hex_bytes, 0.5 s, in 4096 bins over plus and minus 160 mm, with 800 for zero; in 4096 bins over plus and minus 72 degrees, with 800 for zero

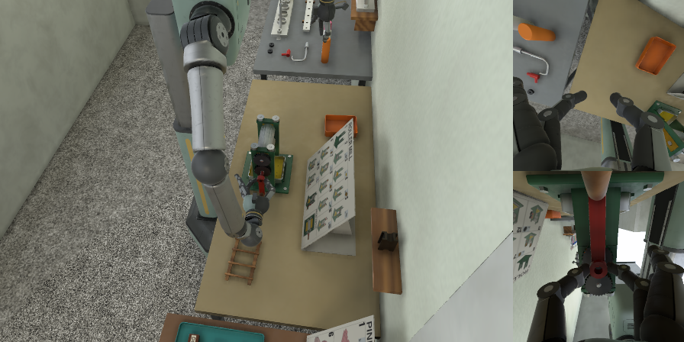R -39 1145 856, 14 7 99, -99 6 14, 21, tips 0 -21 144, 23 78 145, 0 18 146, -23 87 142. L 241 952 1484, -1 100 0, 16 0 -99, 34, tips 0 27 145, 23 -103 129, 0 -25 147, -23 -101 131. Base. Camera 1277, -4 78 62, 100 5 0

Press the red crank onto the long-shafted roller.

7F480087C7F98087FBF2D800800800800800800800800800800800800803800801800800800BA0800800800800800800800800800800800800800800800
